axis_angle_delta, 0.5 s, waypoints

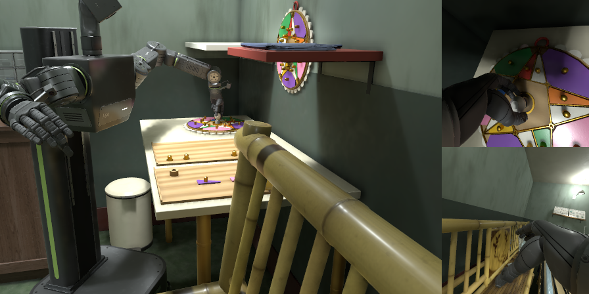R 390 -576 259, 72 1 -69, 53 -65 54, 81, tips 13 -10 103, 18 89 104, 3 90 105, -11 90 102, -24 88 86. L 283 648 58, 0 -41 -91, -2 -91 41, 35, tips 12 -15 104, 20 -63 106, 5 -63 105, -8 -34 55, -18 -33 50. Base. Camera 815 -1084 437, -27 92 -29, 96 29 1

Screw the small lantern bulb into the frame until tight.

right position: 0.0 0.0 0.0; index: 0.0 0.0 0.0; middle: 0.0 0.0 0.0; ring: 0.0 0.0 0.0
left position: -0.1 -0.1 0.0; rotation: -0.02 0.03 1.00 1.2; gripper: 2.5; thumb: 0.0 -0.5 0.0; index: 0.0 0.6 0.0; middle: 0.0 0.5 0.0; ring: 0.0 0.0 0.0; little: 0.0 0.0 0.0
base: 0.0 0.0 0.0
